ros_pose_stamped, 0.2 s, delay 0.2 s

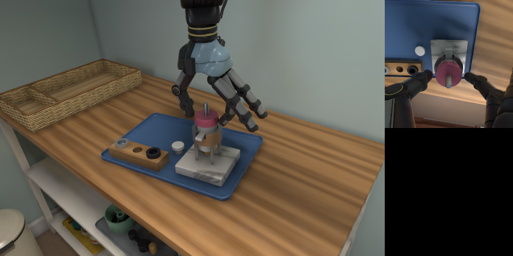R 686 -101 166, 0 0 -100, -98 -21 0, 67, tips 0 -47 176, 30 124 157, 0 44 178, -30 124 157. Base. Camera 286 356 504, 60 -61 -53, -74 -67 -6
pose: {position: {x: 0.6859, y: -0.1006, z: 0.1657}, orientation: {x: -0.779, y: 0.627, z: 0.000, w: 0.001}}
gripper: {position: 0.0669}
thumb: {thumb_x: 0.0000, thumb_y: -0.0466, thumb_z: 0.1758}
index: {index_x: 0.0303, index_y: 0.1245, index_z: 0.1571}
middle: {middle_x: 0.0000, middle_y: 0.0437, middle_z: 0.1778}
ring: {ring_x: -0.0303, ring_y: 0.1241, ring_z: 0.1571}
base: {forward: 0.0000, left: 0.0000, turn_left: 0.000}

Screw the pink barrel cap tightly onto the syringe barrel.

pose: {position: {x: 0.6873, y: -0.1011, z: 0.1665}, orientation: {x: -0.962, y: 0.272, z: -0.004, w: 0.000}}
gripper: {position: 0.0673}
thumb: {thumb_x: 0.0000, thumb_y: -0.0470, thumb_z: 0.1754}
index: {index_x: 0.0303, index_y: 0.1248, index_z: 0.1568}
middle: {middle_x: 0.0000, middle_y: 0.0441, middle_z: 0.1778}
ring: {ring_x: -0.0303, ring_y: 0.1246, ring_z: 0.1567}
